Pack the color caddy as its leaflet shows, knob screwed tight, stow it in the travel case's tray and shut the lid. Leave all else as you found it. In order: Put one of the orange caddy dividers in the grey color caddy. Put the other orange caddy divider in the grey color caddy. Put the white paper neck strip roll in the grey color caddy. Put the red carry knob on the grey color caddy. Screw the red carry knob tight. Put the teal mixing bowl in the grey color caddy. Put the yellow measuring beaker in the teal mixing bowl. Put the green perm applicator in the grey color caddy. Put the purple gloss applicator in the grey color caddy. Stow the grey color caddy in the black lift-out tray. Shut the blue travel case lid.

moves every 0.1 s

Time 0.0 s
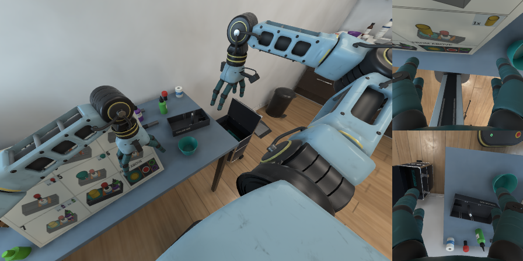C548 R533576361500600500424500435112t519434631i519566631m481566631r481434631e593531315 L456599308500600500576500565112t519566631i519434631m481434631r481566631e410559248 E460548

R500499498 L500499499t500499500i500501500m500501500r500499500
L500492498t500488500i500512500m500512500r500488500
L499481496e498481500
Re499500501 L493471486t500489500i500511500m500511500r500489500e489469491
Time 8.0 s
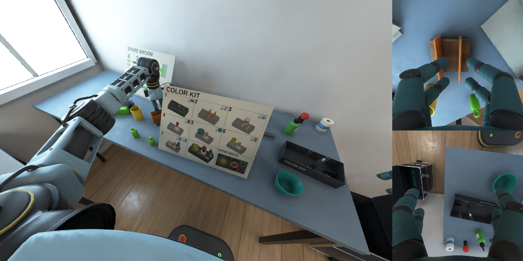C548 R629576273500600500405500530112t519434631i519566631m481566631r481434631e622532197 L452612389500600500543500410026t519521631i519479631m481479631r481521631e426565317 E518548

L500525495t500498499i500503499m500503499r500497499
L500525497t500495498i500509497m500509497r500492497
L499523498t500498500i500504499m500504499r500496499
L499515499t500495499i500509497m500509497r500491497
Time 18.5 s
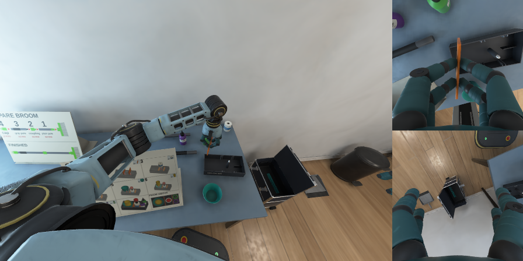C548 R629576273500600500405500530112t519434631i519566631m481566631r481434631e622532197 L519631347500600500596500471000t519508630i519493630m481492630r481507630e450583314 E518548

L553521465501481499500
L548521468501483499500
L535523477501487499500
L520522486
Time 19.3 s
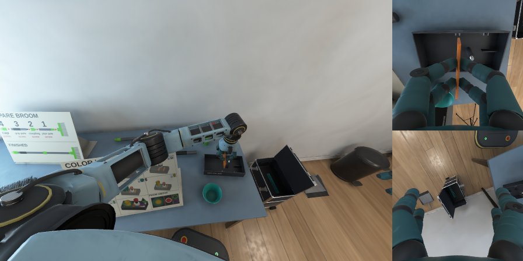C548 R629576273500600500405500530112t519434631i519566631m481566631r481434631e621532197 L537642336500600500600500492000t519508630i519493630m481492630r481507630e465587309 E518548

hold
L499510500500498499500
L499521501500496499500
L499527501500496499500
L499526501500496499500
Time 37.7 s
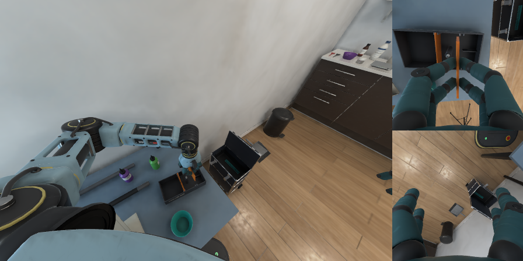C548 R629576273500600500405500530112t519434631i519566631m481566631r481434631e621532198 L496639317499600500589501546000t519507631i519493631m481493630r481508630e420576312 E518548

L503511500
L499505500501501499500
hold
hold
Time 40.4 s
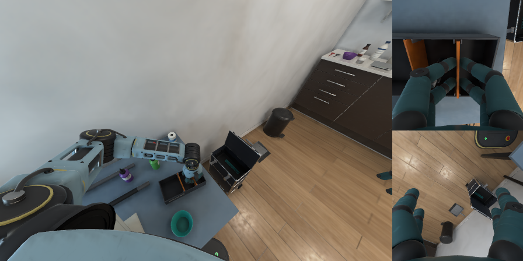C548 R629576273500600500405500530112t519434631i519566631m481566631r481434631e622532198 L497663317499600501590500544002t519509632i519491631m481491631r481510631e424585309 E518548

hold
Lm500498500r500502500
Li500496500r500499499
L499498499i500496500
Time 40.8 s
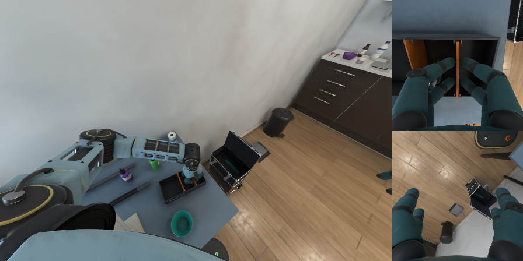C548 R629576273500600500405500530112t519434631i519566631m481566631r481434631e622532198 L497663317499600501590500544009t519513632i519488631m481488631r481512630e424585309 E518548

L499489499
L499477500t500506500i500492501m500495500r500505501e497488505
L497462504500503500500t500517500i500478500m500482500r500518501
L493453510499507500500t500522500i500476500m500477500r500523501
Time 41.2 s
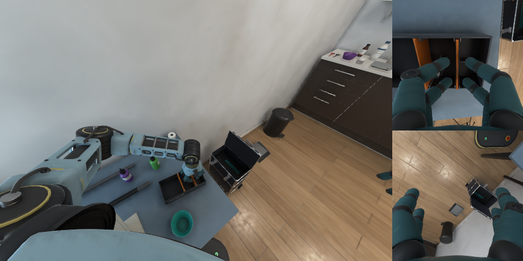C548 R629576273500600500405500530112t519434631i519566631m481566631r481434631e622532198 L497657317500600501590500544022t519519632i519480631m481483631r481516631e423582310 E518548

L485461527499518500500i500483500r500520501
L477475544499528500500t500509499r500512500
L470489558499537500500i500498500
L467495564499541500500
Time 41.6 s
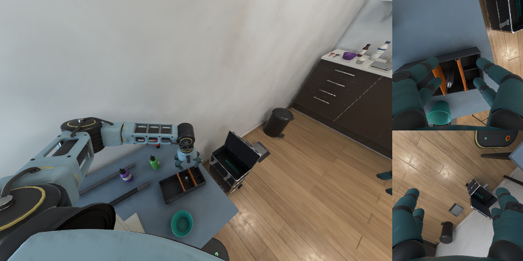C548 R629577273500600500405500530112t519434631i519566631m481566631r481434631e622532198 L490648331500600500599500514056t519536631i519464631m481465631r481535631e419575311 E518548

L465498566500542500500
L466499566501542499500
L465499566501543499500
L466499566501543500500
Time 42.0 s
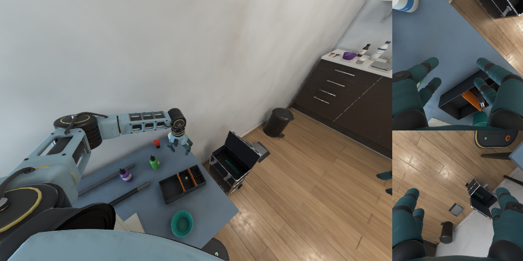C548 R629576273500600500405500530112t519434631i519566631m481566631r481434631e622532198 L479648352500600499595499469056t519536631i519464631m481464631r481536631e417572312 E518548

L466498566501543500500
L466499565501543500500
L467499564501542500500
L469501559501539500500
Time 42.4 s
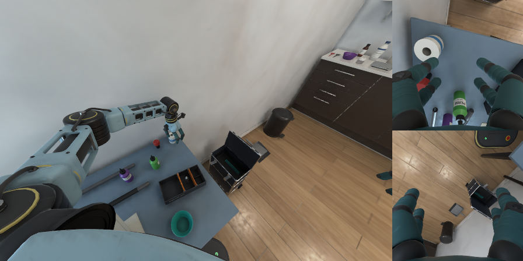C548 R629576273500600500405500530112t519434631i519566631m481566631r481434631e622532197 L470647370500600499575499434056t519536631i519464631m481464631r481536631e423571314 E518548

L476507545502530500500
L484512529502520500500
L491512514
hold
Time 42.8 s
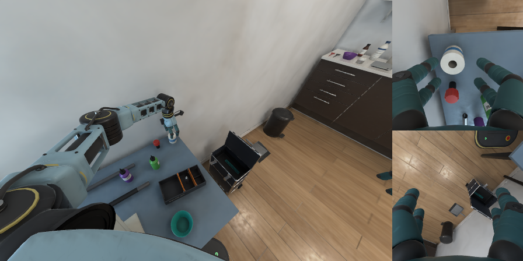C548 R629576273500600500405500530112t519434631i519566631m481566631r481434631e622532197 L464650382500600499554499416056t519536631i519464631m481464631r481536631e431572316 E518548

hold
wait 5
L499499499
hold
hold
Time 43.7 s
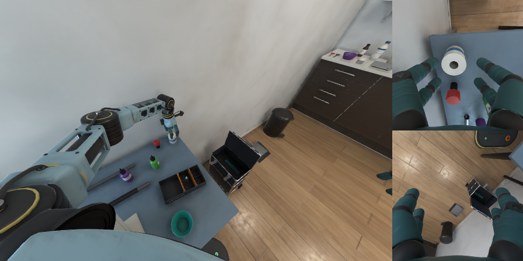C548 R629576273500600500405500530112t519434631i519566631m481566631r481434631e622532197 L464651382500600500553500415056t519536631i519464631m481464631r481536631e431573316 E518548

L496504501t500498500i500503500m500503500r500497500
L494509502t500494499i500509499m500509499r500491499
L494516503t500498500i500503500m500503500r500497500
L495520502t500494500i500509499m500509499r500491499
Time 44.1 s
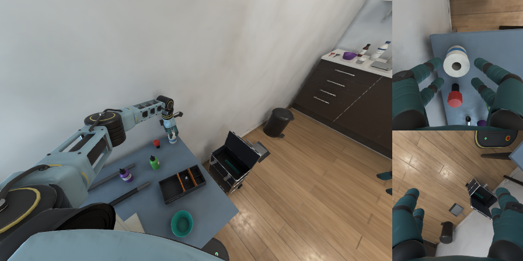C548 R629576273500600500405500530112t519434631i519566631m481566631r481434631e622532197 L462654383500600500553500415047t519532630i519469631m481469631r481531631e433574316 E518548

L497521500t500500501i500499500m500498500r500501500
L498519499
L499512499
Lm500498501
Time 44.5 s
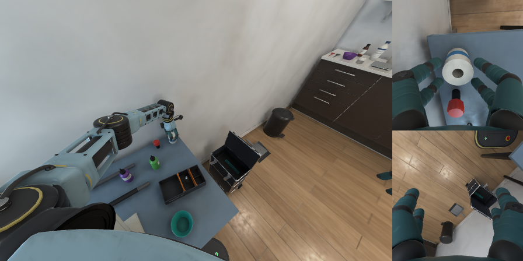C548 R629576273500600500405500530112t519434631i519566631m481566631r481434631e622532197 L462660384500600500553500415047t519532631i519469631m481469630r481531631e437577316 E518548

L499502499
Lt500494499i500506500m500506500r500494500
Lt500488500i500512500m500512500r500488500
Lt500488500m500512500
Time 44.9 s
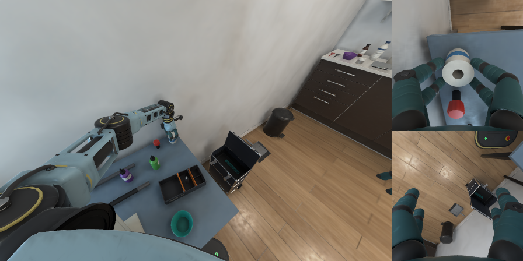C548 R629576273500600500405500530112t519434631i519566631m481566631r481434631e622532197 L462660384500600500553500415034t519525631i519474631m481474631r481525631e438577316 E518548

Lt500499500i500502500m500502500r500498500
Lt500497498i500506498m500505498r500495498
Lt500493497i500513496m500512496r500489496
Lt500490497i500516495m500516495r500485495
Lt500493498i500512497m500512497r500489497
Lt500495499i500508498m500508498r500492498
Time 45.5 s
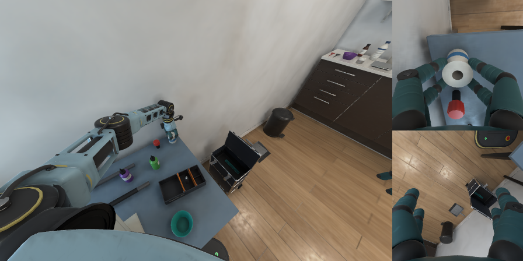C548 R629576273500600500405500530112t519434631i519566631m481566631r481434631e622532197 L462660384500600500553500415030t519523630i519477630m481478630r481523630e438577316 E518548

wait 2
L499488498
L499475499
L499458499500501500500
L500446496i500509497r500491497
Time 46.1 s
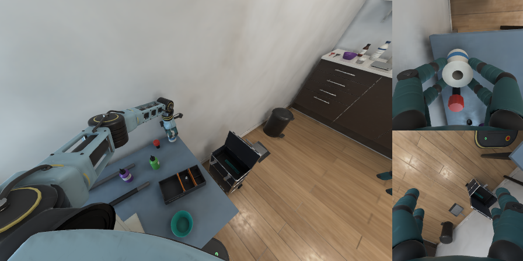C548 R629576273500600500405500530112t519434631i519566631m481566631r481434631e622532197 L462655384500600500553500415030t519523630i519477630m481478630r481523630e434574316 E518548

L504442485499502500500t500493498i500511497m500510497r500489497
L510445472i500513496m500512496r500487496
L516461456499502500500t500492498r500486496
L520477444499502500500
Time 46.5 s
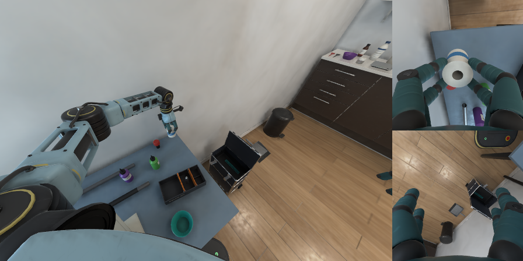C548 R629576273500600500405500530112t519434631i519566631m481566631r481434631e622532197 L465638377500600501552501414029t519523630i519477630m481478630r481522630e422567315 E518548

L523490436499503500500m500512496
L524496432i500513496r500487496
L526498431499503499500
L526499431
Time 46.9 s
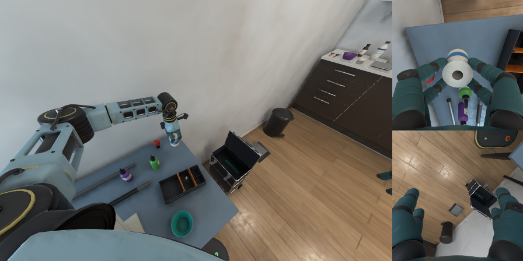C548 R629576273500600500405500530112t519434631i519566631m481566631r481434631e622532197 L472635358499600501549501413029t519522630i519477630m481478630r481522630e413565311 E518548

L526500431498503499500
L525500431
L525500431498503500500e500502500
L525500432
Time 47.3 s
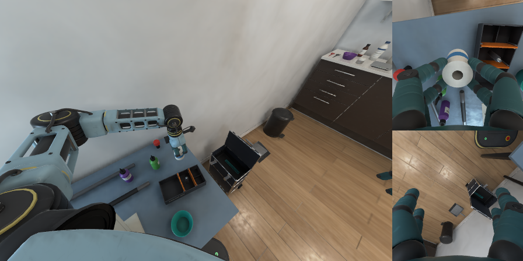C548 R629576273500600500405500530112t519434631i519566631m481566631r481434631e622532198 L481635336500600501547501412029t519522630i519477630m481478630r481522630e410566309 E518548

L525500434499503500500
L523501439
L517507453
L510513468
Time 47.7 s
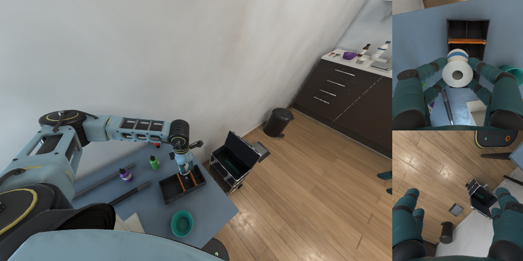C548 R629576273500600500405500530112t519434631i519566631m481566631r481434631e622532198 L488636318500600500545501410029t519522630i519477630m481478630r481522630e413568311 E518548

L505512483t500496499i500508498m500507498r500492498
hold
L500503497
hold
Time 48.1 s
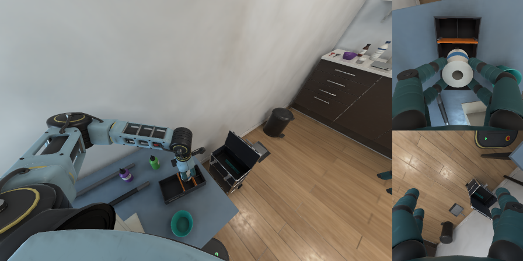C548 R629576273500600500405500530112t519434631i519566631m481566631r481434631e622532198 L490639314500600500545500410030t519523630i519477630m481477630r481523630e414570311 E518548

hold
hold
L498505500500501499500
L498510500501501499500
L498514500
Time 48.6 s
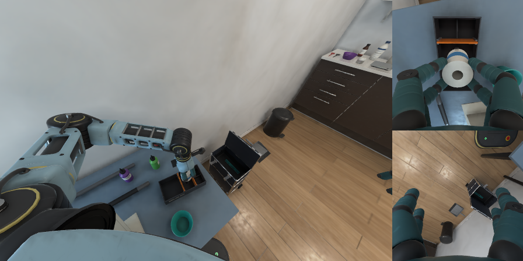C548 R629576273500600500405500530112t519434631i519566631m481566631r481434631e622532198 L490640314500600500544500410030t519523630i519477630m481477630r481523630e414570311 E518548

L498514500
L499513499
L499514499
L499518499
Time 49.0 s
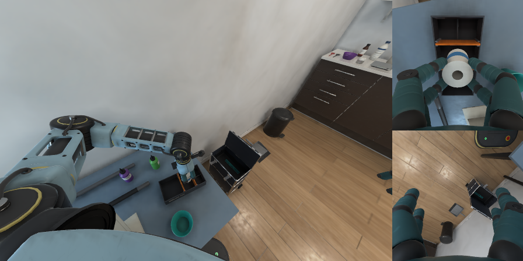C548 R629576273500600500405500530112t519434631i519566631m481566631r481434631e622532198 L489645314500600500544500410030t519523630i519477630m481477630r481523630e415572310 E518548

L499524499
L499528500
L499529500t500494498i500510497m500509497r500490497
L499528499t500493498i500512496m500511497r500488496
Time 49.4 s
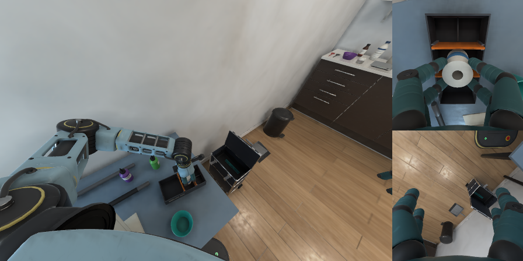C548 R629576273500600500405500530112t519434631i519566631m481566631r481434631e622532198 L490653314500600500544500410029t519523630i519477630m481477630r481523630e416575310 E518548

L499525499t500492498i500514496m500513496r500487496
L499517499
hold
hold
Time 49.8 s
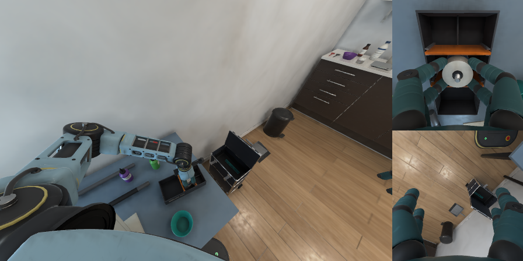C548 R629576273500600500405500530112t519434631i519566631m481566631r481434631e622532198 L489659314500600500544500410029t519522630i519477630m481478630r481522630e417578309 E518548

Lt499496499i501508498m501507498r501492498
hold
Lt500495499i501509497m501508498r501491497
Lt500496499i500508498m500507498r500493498
Lt500498499i500503499m500502499r500497499
Lt500501500i500499500m500499500r500501500
Lt500503500i500497500m500497500r500503500
Lt500505500i500495500m500495500r500505500
Lm500496500
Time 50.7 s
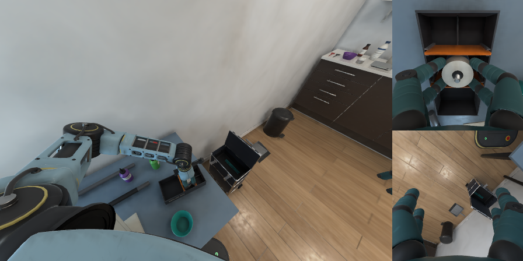C548 R629576273500600500405500530112t519434631i519566631m481566631r481434631e622532198 L489659314500600501544500410034t519525630i519475630m481475630r481525630e417578309 E518548

hold
Li500498500m500498500r500502500
L499498499t500501501m500498501r500502501
L499488499t500501501
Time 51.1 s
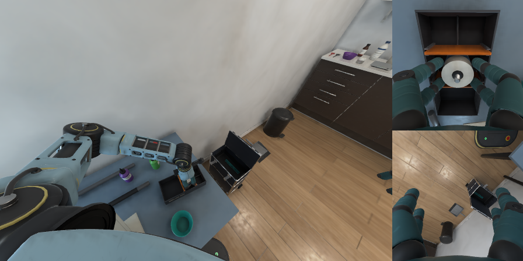C548 R629576273500600500405500530112t519434631i519566631m481566631r481434631e622532198 L489659314501600500544500410041t519529630i519471630m481472630r481528630e417578309 E518548

L498477501i500499501
L492467508500499500500t500501500
L483464518499498501500
L472473531499496501500
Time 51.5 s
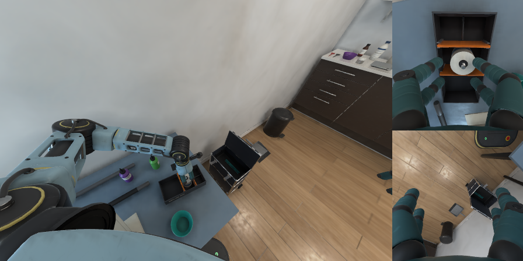C548 R629576273500600500405500530112t519434631i519566631m481566631r481434631e622532198 L487650317500600500545500411044t519530631i519470631m481470631r481530631e414574309 E518548

L462484543500495500500
L455494550500494500500
L452498554500494500500
L451499555500493500500e484488491
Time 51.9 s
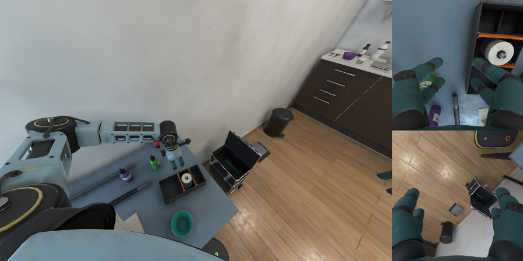C548 R629576273500600500405500530112t519434631i519566631m481566631r481434631e622532198 L473647332500600500550499414044t519530631i519470631m481470631r481530631e406569306 E518548

L451499555500493500500e489490494
L452499555501493500500e492491496
L452499554501493500500
L452499554501493501500
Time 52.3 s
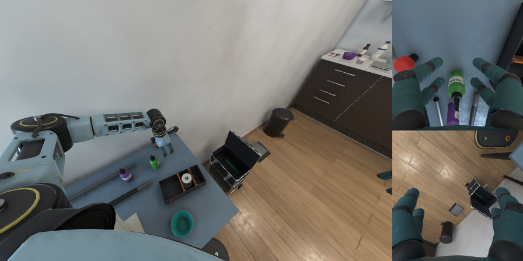C548 R629576273500600500405500530112t519434631i519566631m481566631r481434631e622532198 L458647350501600499557499418044t519530631i519470631m481470631r481530631e403566304 E518548

L452499554501494501500
L453500553501494501500
L456501548501494500500
L467507536
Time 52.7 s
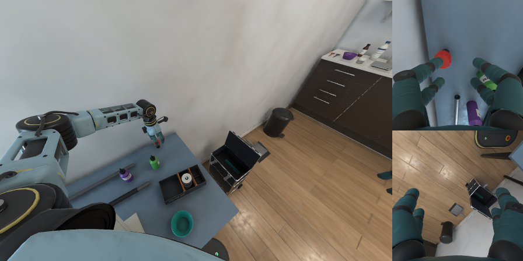C548 R629576273500600500405500530112t519434631i519566631m481566631r481434631e622532198 L444647366501600499562499422044t519530631i519470631m481470631r481530631e405566305 E518548

L478512523501497500500
L489512511
hold
hold
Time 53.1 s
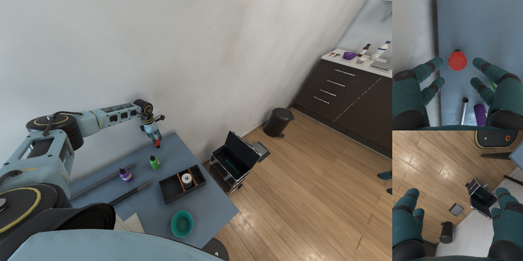C548 R629576273500600500405500530112t519434631i519566631m481566631r481434631e622532197 L440651371501600499564499423044t519530631i519470631m481470631r481530631e408568307 E518548

hold
hold
L500507499t500495500i500505500m500505500r500495500
L500514499
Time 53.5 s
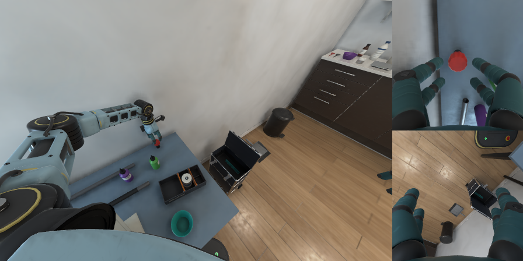C548 R629576273500600500405500530112t519434631i519566631m481566631r481434631e622532198 L440651371500600500564500423043t519529631i519471631m481471631r481529631e408568307 E518548

L500521499501500501500t500499500i500502500m500501500r500499500
L499524499t500495499i500509498m500509498r500491498
L499523499t500499500i500501500m500501500r500499500
L499519498
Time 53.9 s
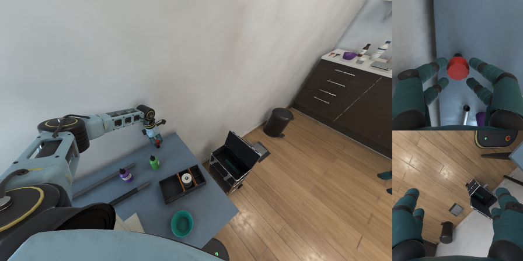C548 R629576273500600500405500530112t519434631i519566631m481566631r481434631e622532197 L440659371499600500564500423031t519524631i519477631m481477631r481523631e410571307 E518548

L499512499
hold
L500502499
Lt500494500i500507500m500506500r500494500
